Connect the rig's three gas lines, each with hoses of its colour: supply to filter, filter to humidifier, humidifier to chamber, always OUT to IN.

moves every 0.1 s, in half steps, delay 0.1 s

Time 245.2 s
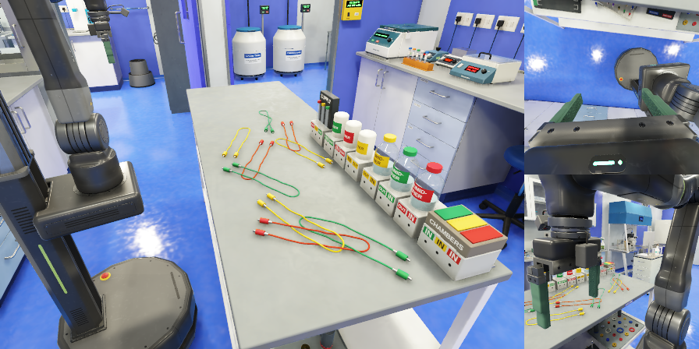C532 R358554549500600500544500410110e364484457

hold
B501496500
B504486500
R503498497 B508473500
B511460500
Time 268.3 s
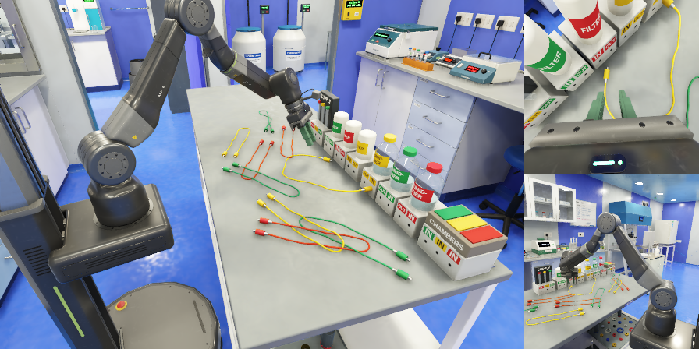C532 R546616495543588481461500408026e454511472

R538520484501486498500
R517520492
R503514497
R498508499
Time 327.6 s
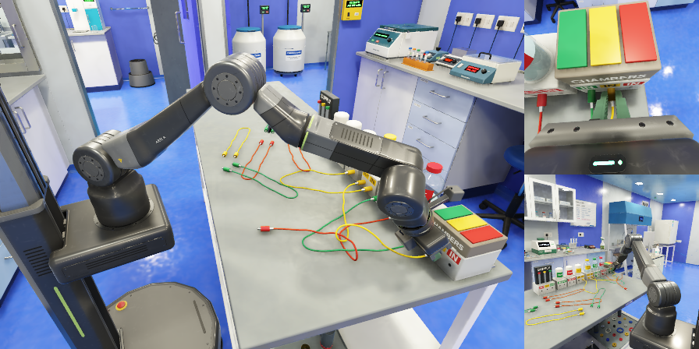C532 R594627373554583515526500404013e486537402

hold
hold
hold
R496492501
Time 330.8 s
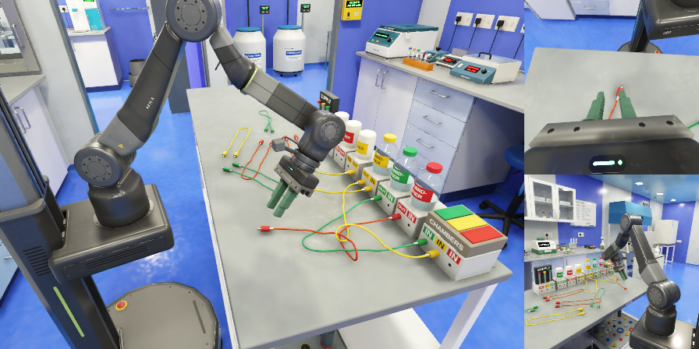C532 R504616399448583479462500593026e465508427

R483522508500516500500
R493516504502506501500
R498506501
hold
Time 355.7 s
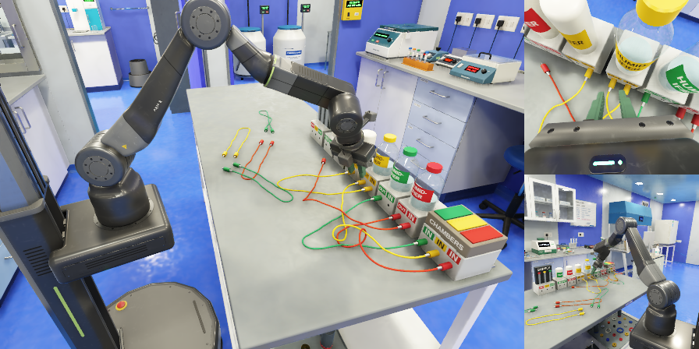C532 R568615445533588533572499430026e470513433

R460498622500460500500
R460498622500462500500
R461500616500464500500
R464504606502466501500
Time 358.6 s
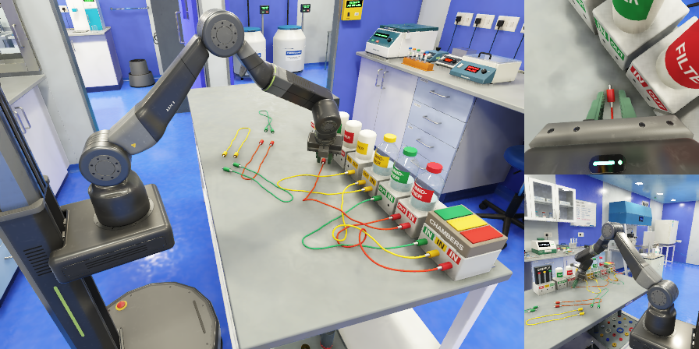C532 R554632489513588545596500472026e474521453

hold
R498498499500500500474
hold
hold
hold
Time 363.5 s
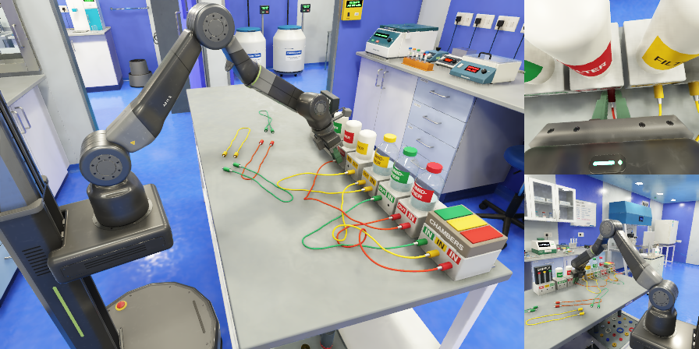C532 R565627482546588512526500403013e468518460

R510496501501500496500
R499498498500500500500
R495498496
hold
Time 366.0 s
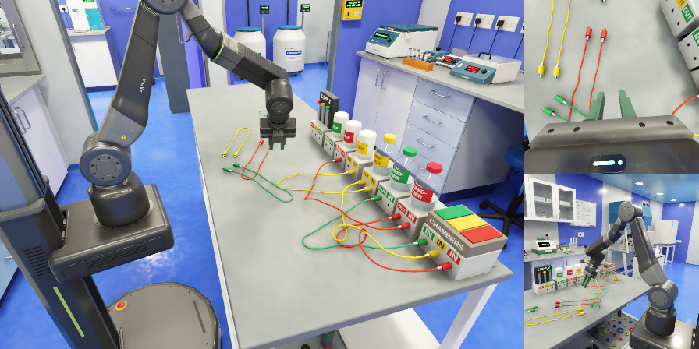C532 R508615485497588547600499508026e445497447

R401500499500426500500
R405502496500428500500
R416504497499434502500
R432512498499448502500
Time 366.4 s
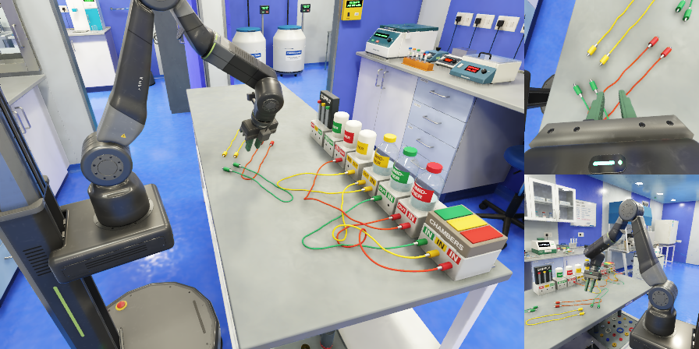C532 R488615485473589538580499559026e441495449

R449520498500460500500
R469522498500476500500
R488518499500490500500
R496510499
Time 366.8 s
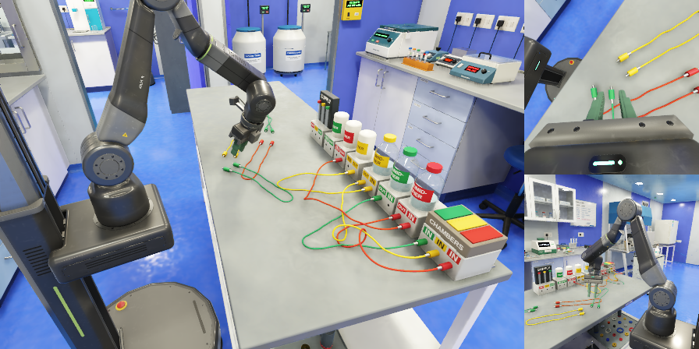C532 R476619485462589527558500581026e440496452

R498504499
R498502499
hold
hold
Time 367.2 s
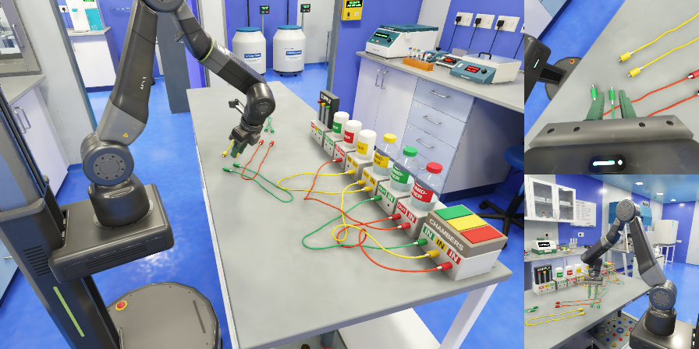C532 R476621485462588527557500582026e441496453

hold
R499512498500502500500
R499528498500504500500
R501538498500504500500
R501538498500504500500
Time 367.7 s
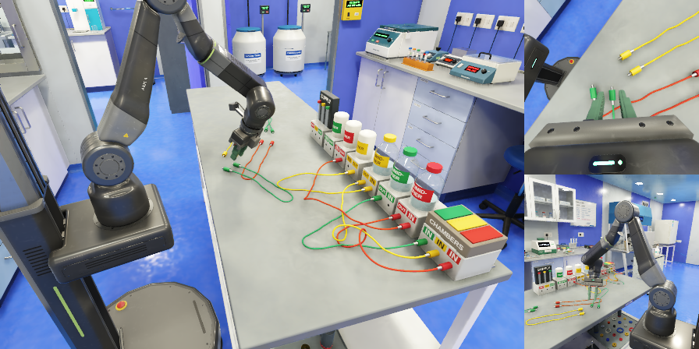C532 R476624485462588527559500581026e443498454

R500530500
R498522499
R498514499
R498506499
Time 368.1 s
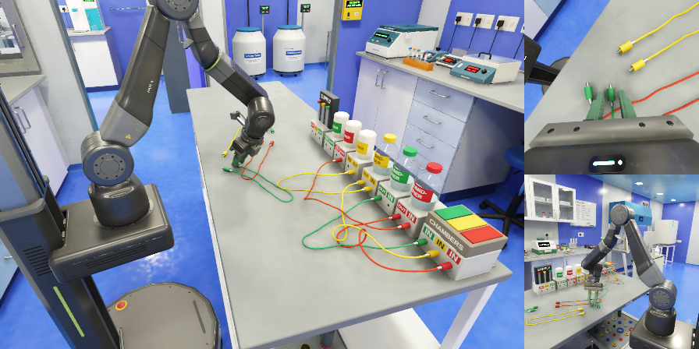C532 R476631485462588528560500580026e448501456

hold
hold
R499500498500500500474
hold
hold
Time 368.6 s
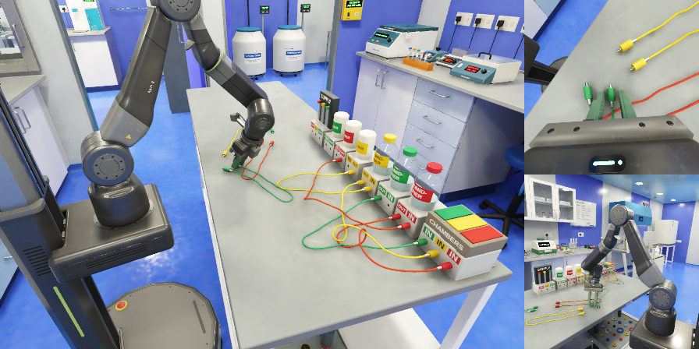C532 R476632485462588528560500580026e449502457

R498498499
hold
hold
hold
hold
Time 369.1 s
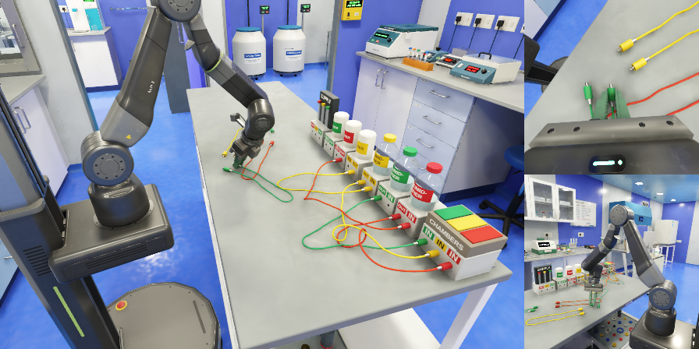C532 R476632485462588528560500580013e449502457

R498476499
R501450498
R504426493500506500500
R516416486500514500500
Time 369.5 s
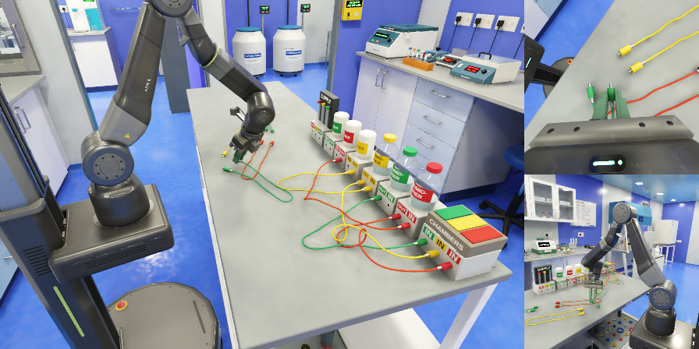C532 R477625484463588528561500580013e445499455

R547428467500532500500
R577452447502552501500
R596474433502564501500
R599490428500568500500
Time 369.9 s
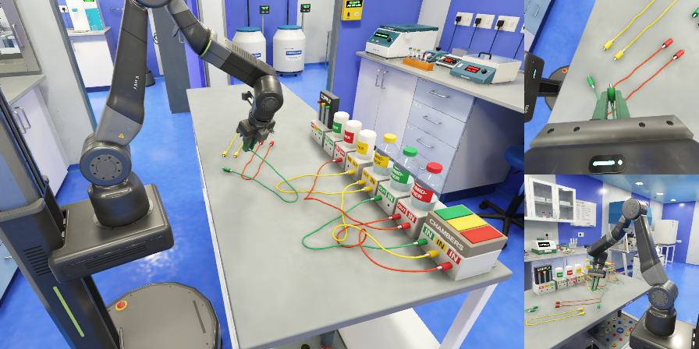C532 R489612476473588539581500558012e439494445

R602498427498570499500
R602498427498570499500
R600498426500570500500
R600498424501570498500
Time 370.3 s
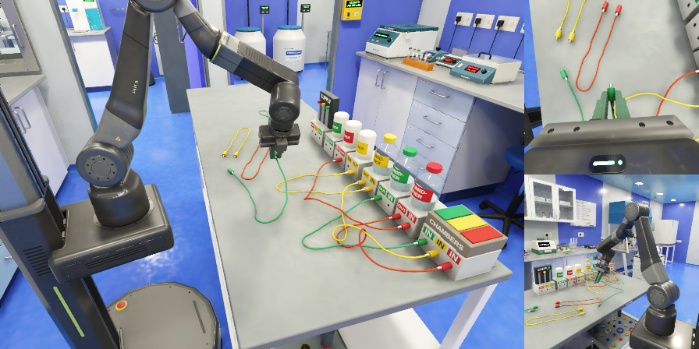C532 R512611460495588547600501509012e445495436

R603498423499568498500
R601498422498568499500
R600498424498570499500
R601498422499570498500
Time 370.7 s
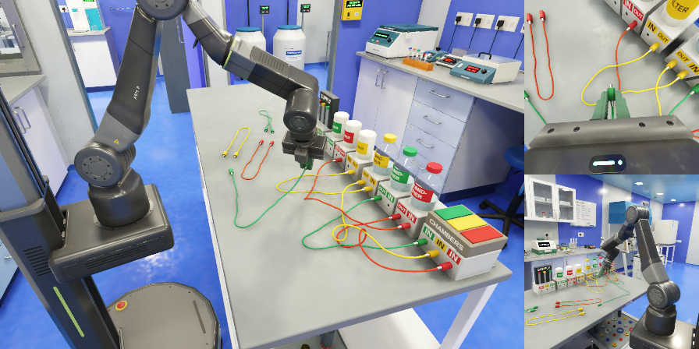C532 R534611442519588543591501458012e451498430

R599498420499570498500
R597500421498568499500
R594504424498566499500
R590512432499562498500
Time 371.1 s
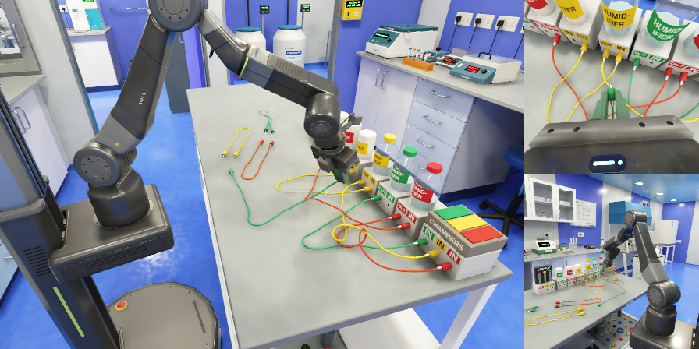C532 R556611425538589527557501418012e459503426

R575528448499548498500
R557540468499532498500
R535542485498518499500
R519536497500508500500
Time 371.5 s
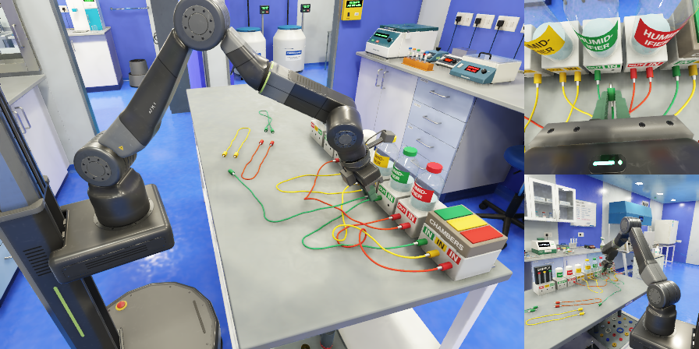C532 R572618414545588514528500404012e470512425

R508524502
R503514503
hold
R498500501
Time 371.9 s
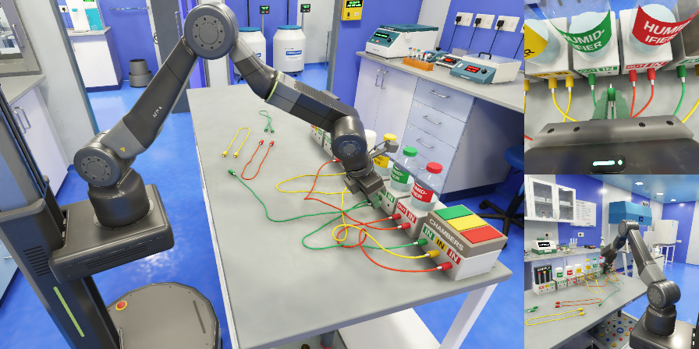C532 R574623414545588513526501404013e474516425

hold
hold
R498498501
hold
R497498503
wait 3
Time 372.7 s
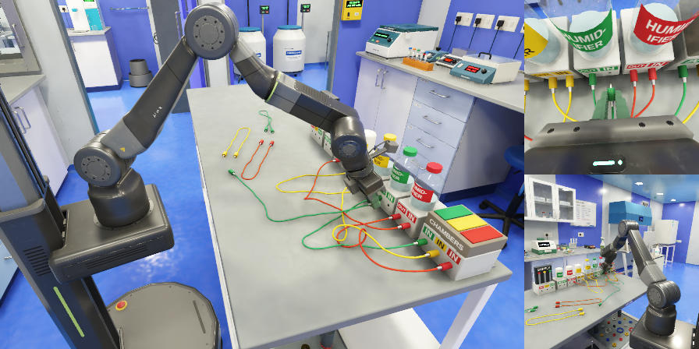C532 R574623414545588513526501404013e474516425

R507500504498500499500
R515502506
R518508509
R515510506
R511510505
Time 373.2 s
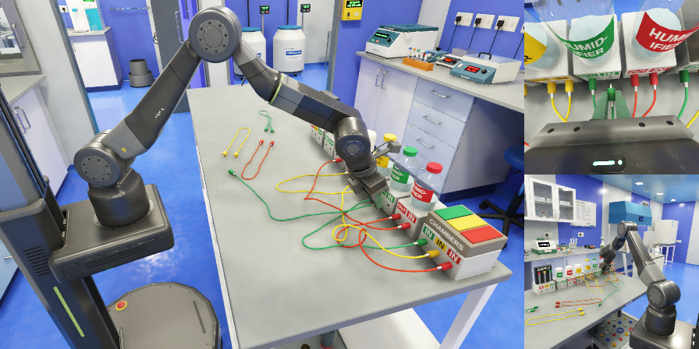C532 R577624415545588512526500404013e476518426

R507510504
R505508504
R505502504
R505498504501500498500
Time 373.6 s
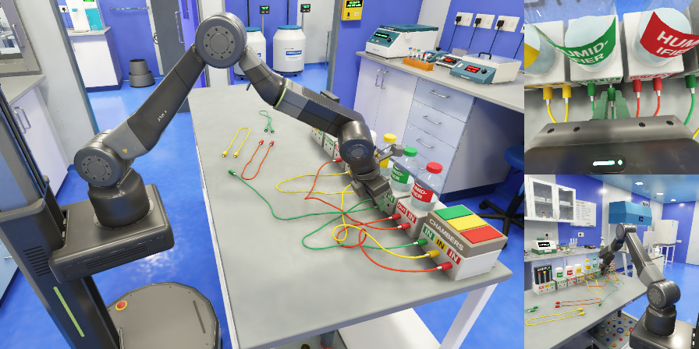C532 R579627416545588512526500404013e478521426

R508496502
R512496503501500496500
R513496504
R517496505
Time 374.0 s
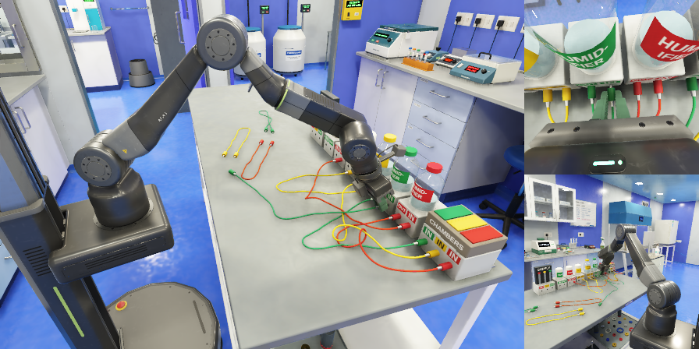C532 R580627416545588513527500404013e479522426

R521496508500500494500
R523496508500500492500
R527496508
R531496509503500490500
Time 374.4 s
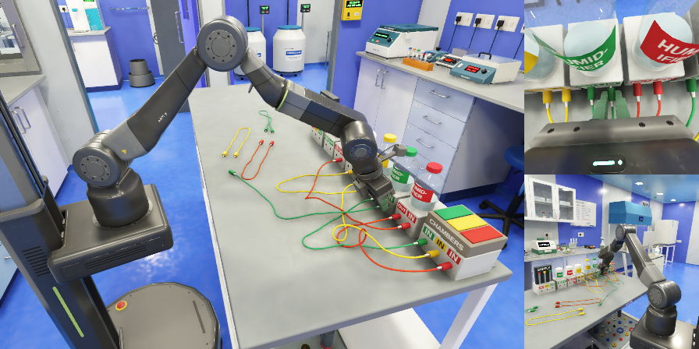C532 R581627417545588512526500404013e480523426

R535496510
hold
hold
hold
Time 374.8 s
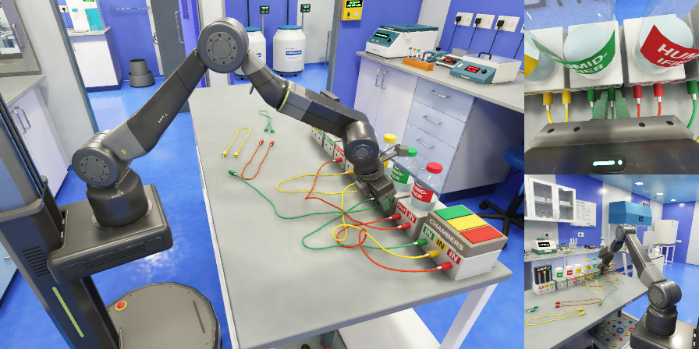C532 R582627417545588513527501404013e481524426

hold
R511496505500500494500
R498498501499500498500
R494498500
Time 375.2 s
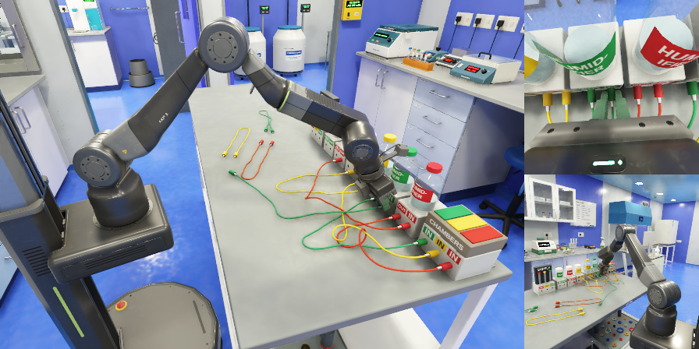C532 R582627417545588512526500404013e480523426

R494498500500500500500
hold
hold
R496498501500500500514
hold
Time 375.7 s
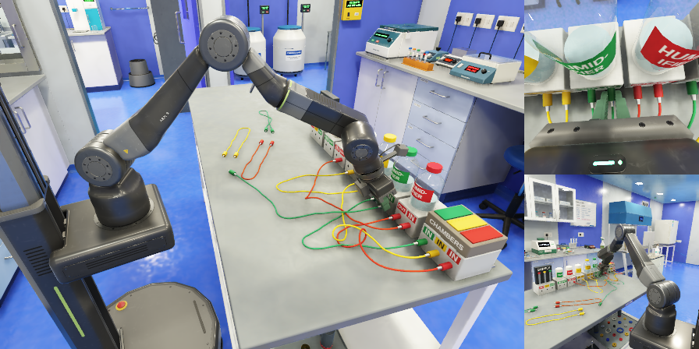C532 R582627417546588512526500403013e480522426

hold
R494498500
hold
hold
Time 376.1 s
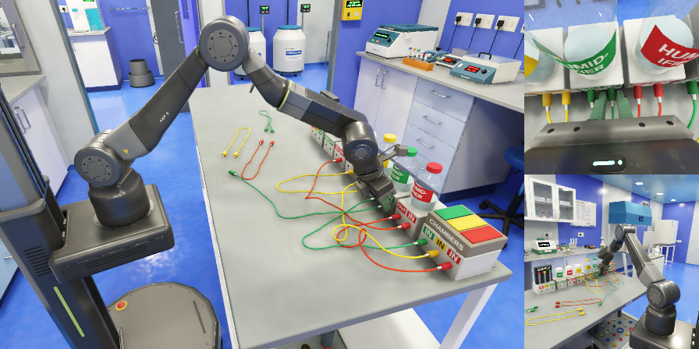C532 R582627417546588512526500403027e480522426

R496494501
R490478499
R480460498500498500500
R456450508500486500500
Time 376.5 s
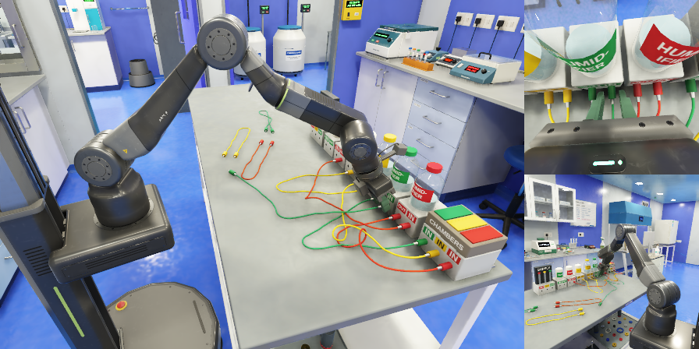C532 R581625417546588512526500403027e478521426

R433452523500474500500
R414464540500460500500
R399482555500448500500
R393494564500440500500
